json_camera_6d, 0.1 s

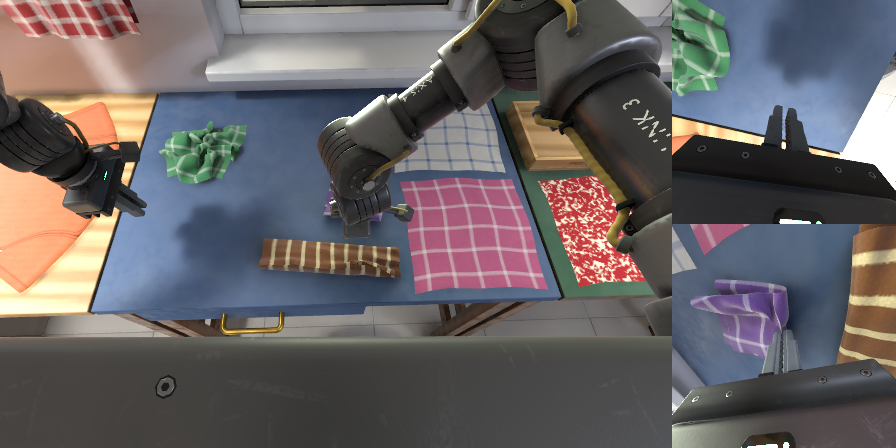R 34 -20 697, -1 11 99, 4 99 -10, 2. L -372 -31 618, 13 40 91, 4 91 -41, 7. Base. Head 0 62. Camera 1408, 0 -47 -88
{"right": {"position": [0.034, -0.020, 0.697], "rotation": [0.999, -0.041, 0.015, 0.042, 0.994, -0.105], "gripper": 0.002}, "left": {"position": [-0.372, -0.031, 0.618], "rotation": [0.990, -0.095, -0.104, 0.044, 0.911, -0.410], "gripper": 0.007}, "base": [0.000, 0.000, 0.000], "head": [-0.001, 1.081]}

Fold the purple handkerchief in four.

{"right": {"position": [0.034, -0.020, 0.697], "rotation": [0.999, -0.041, 0.015, 0.042, 0.994, -0.105], "gripper": 0.017}, "left": {"position": [-0.372, -0.031, 0.618], "rotation": [0.990, -0.095, -0.102, 0.045, 0.911, -0.409], "gripper": 0.008}, "base": [0.000, 0.000, 0.000], "head": [-0.004, 1.082]}
